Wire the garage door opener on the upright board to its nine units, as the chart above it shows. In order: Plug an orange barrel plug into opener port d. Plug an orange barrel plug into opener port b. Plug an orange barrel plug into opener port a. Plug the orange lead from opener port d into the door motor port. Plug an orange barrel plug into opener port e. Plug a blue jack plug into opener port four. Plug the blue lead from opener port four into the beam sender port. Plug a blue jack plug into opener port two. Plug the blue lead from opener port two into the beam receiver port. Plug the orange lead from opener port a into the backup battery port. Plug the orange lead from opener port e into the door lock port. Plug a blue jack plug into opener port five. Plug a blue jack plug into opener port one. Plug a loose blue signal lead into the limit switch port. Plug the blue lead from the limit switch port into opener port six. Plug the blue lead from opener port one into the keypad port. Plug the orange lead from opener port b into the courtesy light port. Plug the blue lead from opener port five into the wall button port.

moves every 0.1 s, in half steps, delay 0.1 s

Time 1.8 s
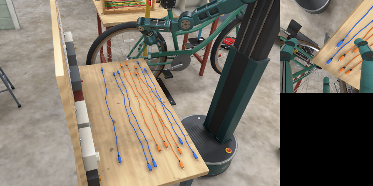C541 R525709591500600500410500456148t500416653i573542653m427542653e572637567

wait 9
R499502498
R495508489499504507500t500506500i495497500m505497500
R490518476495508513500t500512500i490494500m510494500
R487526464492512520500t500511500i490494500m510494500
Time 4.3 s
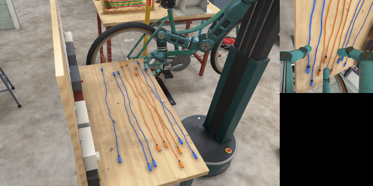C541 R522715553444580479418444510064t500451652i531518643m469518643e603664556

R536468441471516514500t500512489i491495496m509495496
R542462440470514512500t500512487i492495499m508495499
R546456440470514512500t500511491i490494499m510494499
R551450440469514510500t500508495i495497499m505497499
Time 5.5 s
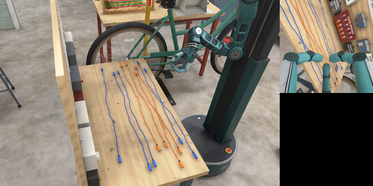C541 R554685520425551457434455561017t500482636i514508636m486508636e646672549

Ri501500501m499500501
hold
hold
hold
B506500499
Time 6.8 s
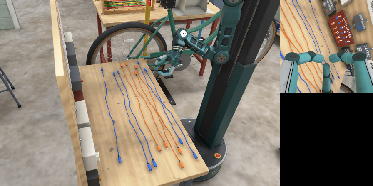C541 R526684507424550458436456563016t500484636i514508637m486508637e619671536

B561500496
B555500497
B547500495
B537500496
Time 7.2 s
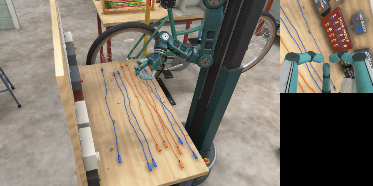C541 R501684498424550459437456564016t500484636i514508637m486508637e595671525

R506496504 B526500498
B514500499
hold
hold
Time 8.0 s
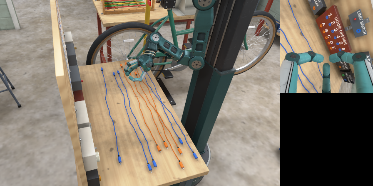C541 R490684494423550460437456565016t500484636i514508637m486508637e584672520

hold
hold
hold
R500504500
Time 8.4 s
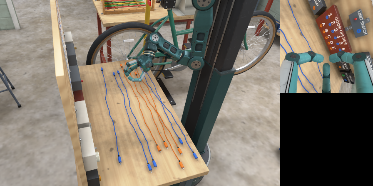C541 R490684494423550460437456565016t500484636i514508637m486508637e584672520

R500516500e500516500
R500532500e500534500
R500544500e500542500
R500552500e504542500
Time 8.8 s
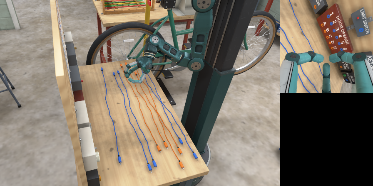C541 R490688494423550460437456565016t500484636i514508637m486508637e584675520

R500550500e503542501
R500544500e500542500
R500540500e500542500
R500540500e500542500
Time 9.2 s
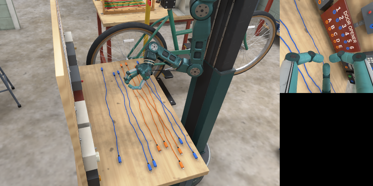C541 R490699494423550459437456565016t500484636i514508637m486508637e584684520

R500536500e498542501
R500524500e494538501
hold
hold
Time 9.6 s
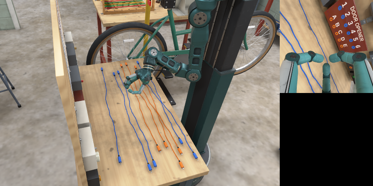C541 R490706494423550460437456565016t500484636i514508637m486508637e584693520

hold
hold
R500498509501510497500
R500494522502518495500
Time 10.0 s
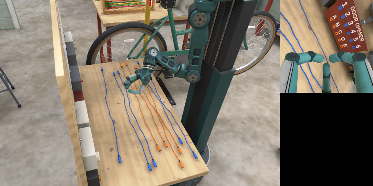C541 R490706494423550459437456565016t500484636i514508637m486508637e584694520

R499496534503526492500
R499502543502532490500
R497506548502534490500
R497506553502534490500
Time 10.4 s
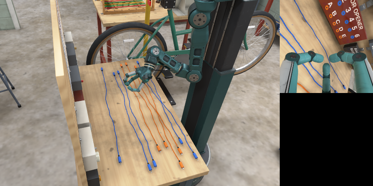C541 R489706501420555475448458575016t500484636i514508637m486508637e586694520

R496508555500534491500
R496510555500534491500
R496510555499534489500
R494510556497536490500
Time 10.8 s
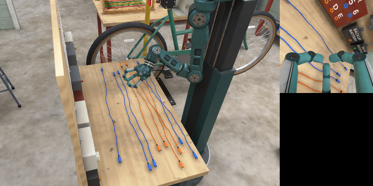C541 R488708514421561496466461586016t500484636i514508637m486508637e586693519

R495512558498536492500
R495512558498534492500
R495512558497534490500
R496512560497536490500
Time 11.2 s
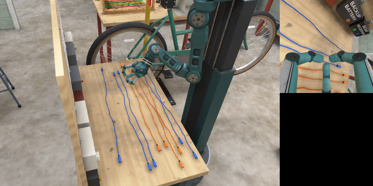C541 R487710527427567515487465593016t500484636i514508637m486508637e584694519

R494512561497536493500
R494514561497534493500
R494514561497534493500
R495514558495534494500
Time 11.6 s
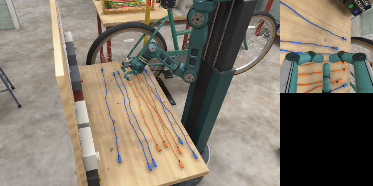C541 R486713541438572531510467594016t500484636i514508637m486508637e580694519

R495514558495536494500
R494512561497536493500
R494514561495534494500
R493514559495534494500
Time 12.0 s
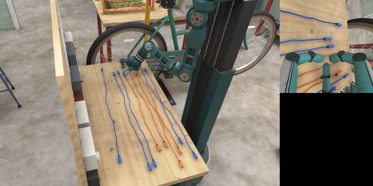C541 R485716555452576543533470589016t500484636i514508637m486508637e574694522

R494514556495534494500
R493514554493534495500
R494514552493534495500
R494514547495534494500
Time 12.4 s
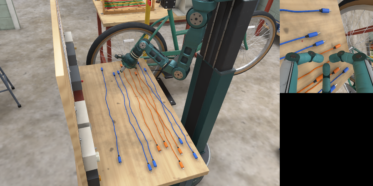C541 R484720568468581550554472580016t500484636i514508637m486508637e566694526

R496512538496528495500
R496510529496522497500
R498506514497512499500
R499502503499504498500
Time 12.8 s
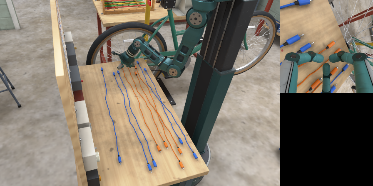C541 R483723576482584552569473567016t500484636i514508637m486508637e560693529

hold
hold
R491510518
R480522536
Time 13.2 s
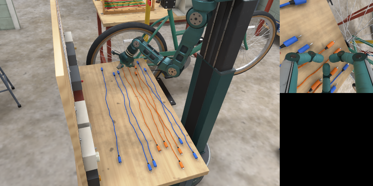C541 R483723577484584552570472566016t500484636i514508637m486508637e559692530

R480528536500502500500
R484530526
R491526513
R498520505t500503500i497498500m503498500
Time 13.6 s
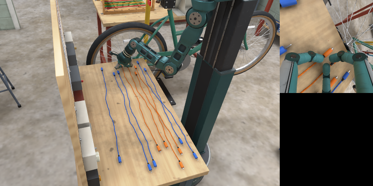C541 R479729584485584552571472565016t500484636i514508637m486508637e555691533

R500512500t500505500i495497500m505497500
R500506500t500505500
R500504500t500505500i495497499m505497499
R500504500t500500499i499500499m501499499
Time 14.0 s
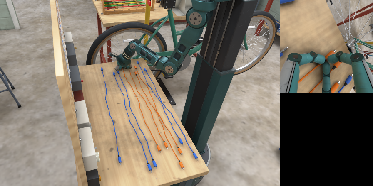C541 R478732584485584552571472565007t500488637i510506637m490506637e555691533

Rt500503497i495497497m506496495
Rt500507494i491495493m511494491
R500504500t500506495i492496495m510494492
Ri493496495
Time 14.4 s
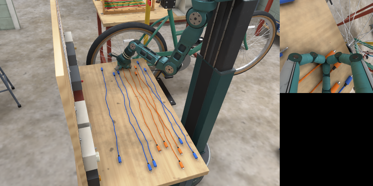C541 R478732585484584552571472565004t500488636i507504634m490506637e555691533

R499496498t500507496i495497497
R501488497
R502480495
R503474492i494497497m510494493
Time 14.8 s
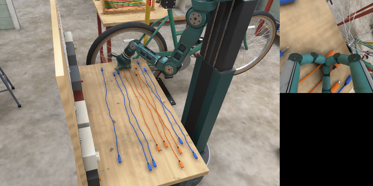C541 R478731584485584552571472565001t500490636i505503633m491505636e555691533

R503468488
R505462487
R503466488t500507495i494496496
R503476492
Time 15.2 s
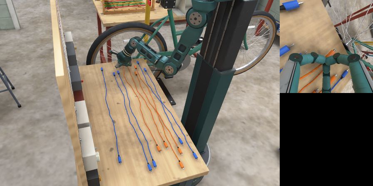C541 R479724582484584552570472565001t500490637i505503634m491505637e555691532

R502488495
hold
R500500500
hold
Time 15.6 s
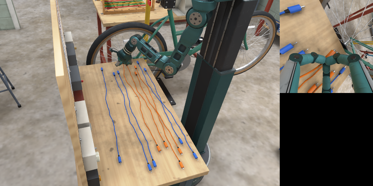C541 R480721581484584552571472565001t500490637i505503634m491505637e555691532

R499498498
R489490487500492500500
R479484475502482499500
R467484458502474499500
R461488446502468499500
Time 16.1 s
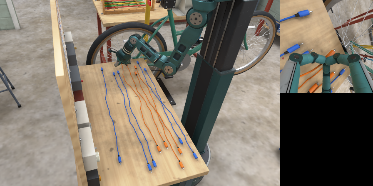C541 R476719577480583551564471571001t500490637i505503634m491505637e554691532

R458492440502464499500
R459496438502464499500
R462496436502464499500
R464498435503464501500
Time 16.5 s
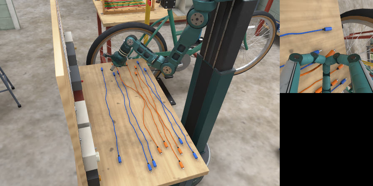C541 R467717563468583546543470585001t500490637i505503634m491505637e550690531

R465498432501464502500t500508495i493496495m511493491
R468498429501464502500t500507495m511494492
R470498428501464502500
R471500427501464502500
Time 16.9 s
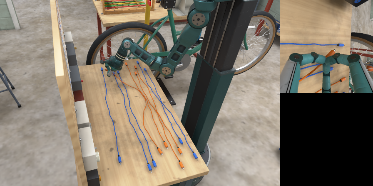C541 R459717547455582537518468593001t500490637i505503634m491505637e548690528

R473500426501462502500
R477500425501462502500
R480500421499464503500
R481498420499464503500
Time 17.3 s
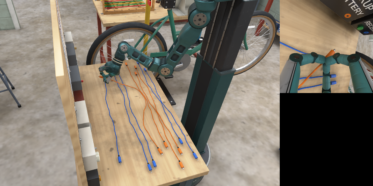C541 R454717530446581523492467594001t500490637i505503634m491505637e545689526

R483500419499464503500
R485500418497464504500
R489500417497464504500
R490500414498464505500
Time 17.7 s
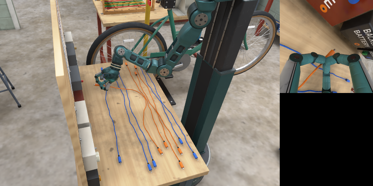C541 R450717512440579507468468589001t500490637i505503634m491505637e542688522

R491500413498464505500
R492500415498464505500
R494502423497470504500t500508495
R491504435496476502500
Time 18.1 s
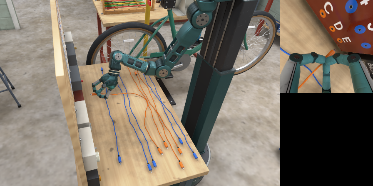C541 R448717492437577489446467578001t500490637i505503634m491505637e539686518

R489504454496482502500
R487502473496490502500
R492502488498496501500
hold
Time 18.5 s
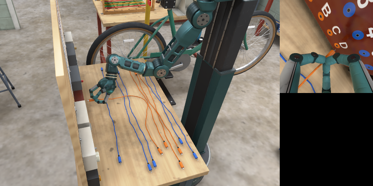C541 R446718483438576481439468572001t500490637i505503634m491505638e535684516

R500500500
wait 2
R491500495501500497500
R482500491503502496500
R483502493
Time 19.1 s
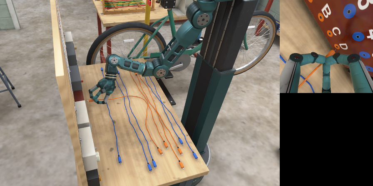C541 R445718482438576481438468572001t500490637i505503634m491505638e534683515

R488506499
R493508503
R493506503
R491504500
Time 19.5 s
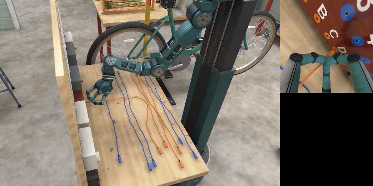C541 R442719482439577482439468572001t500490637i505503634m491505638e531682515

R490500498
R487498495t500508494m512493491
R482498495t500509493i491495493m513492489
R477498493t500510492i490494492m514492488
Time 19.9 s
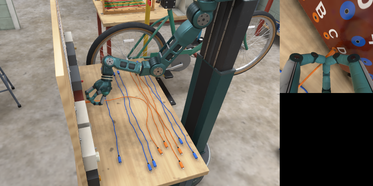C541 R441719482439577482438468572001t500490637i505503634m491505638e529681514

R472500493t500511492m515491488
R474498492
hold
R490500498
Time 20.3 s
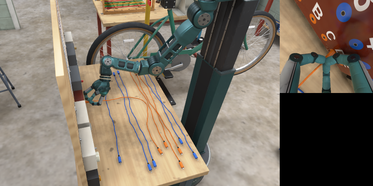C541 R439719481439578482438468572001t500490637i504503634m491505637e527679514

R498500501
R505500502
R511500504
Rt500510493i491495493m513492489
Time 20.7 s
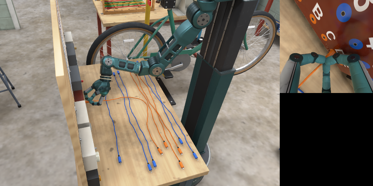C541 R440719481438577482439468572001t500490637i505503634m491505638e529680514

Rt500511492i490494492m515492488
Ri489494491m515491487
R507500501
hold
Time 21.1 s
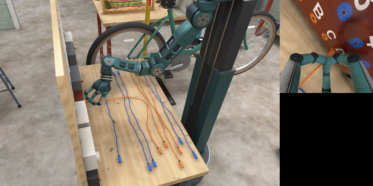C541 R440719482438577482439467572000t500490637i505503635m491505638e529681514

Rt500507493i494496494m510494490
Rt500499497i502501499m502499496
Rt500494499i508505501m495503498
Rt500493500i509505502m494503499
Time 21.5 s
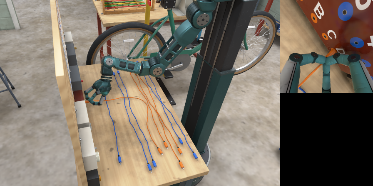C541 R441719482439577482439468572001t500489636i506503634m491505636e529681514

Rt500495501
hold
hold
hold
